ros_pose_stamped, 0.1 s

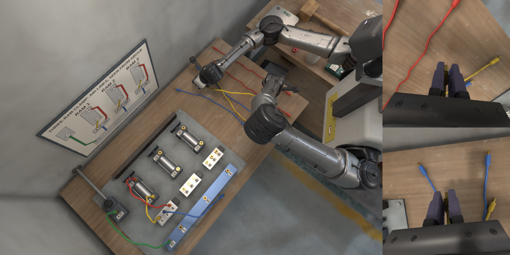R 675 -127 99, 44 -19 -88, -39 -92 0, 12. L 301 -95 122, -22 -2 -98, -5 100 -1, 12. Base. Camera 561 458 1170, 7 -30 -95, -97 -24 0
right_pose: {position: {x: 0.6749, y: -0.1268, z: 0.0989}, orientation: {x: 0.949, y: -0.193, z: 0.244, w: 0.049}}
right_gripper: {position: 0.0116}
left_pose: {position: {x: 0.3007, y: -0.0949, z: 0.1215}, orientation: {x: 0.023, y: -0.994, z: 0.005, w: 0.110}}
left_gripper: {position: 0.0116}
base: {forward: 0.0000, left: 0.0000, turn_left: 0.000}

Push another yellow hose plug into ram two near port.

right_pose: {position: {x: 0.6639, y: -0.1099, z: 0.1126}, orientation: {x: 0.947, y: -0.255, z: 0.189, w: 0.050}}
right_gripper: {position: 0.0000}
left_pose: {position: {x: 0.3105, y: -0.0767, z: 0.1529}, orientation: {x: 0.004, y: -0.998, z: 0.003, w: 0.068}}
left_gripper: {position: 0.0003}
